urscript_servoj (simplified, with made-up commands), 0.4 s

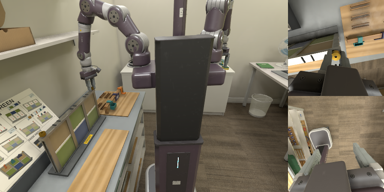R joints 35 14 26 121 0 19 -35, 296 -355 333, 0 0 -100, 0 -100 0, 94. L joints 70 34 25 103 -1 17 -14, 179 526 259, 0 0 -100, 83 -55 0, 24. Torso joints 924. Base. Camera -779 144 683, 88 3 -47, 0 -100 -5
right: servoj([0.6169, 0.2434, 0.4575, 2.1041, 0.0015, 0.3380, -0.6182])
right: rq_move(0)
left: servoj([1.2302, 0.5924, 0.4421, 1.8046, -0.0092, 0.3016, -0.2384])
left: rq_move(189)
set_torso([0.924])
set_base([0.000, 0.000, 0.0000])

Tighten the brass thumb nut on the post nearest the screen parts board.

right: servoj([0.6166, 0.2443, 0.4571, 2.1038, 0.0007, 0.3382, -0.6173])
left: servoj([1.2299, 0.5863, 0.4490, 1.8039, -0.0052, 0.2996, -1.2124])
left: rq_move(213)
set_base([0.000, 0.000, -0.0001])
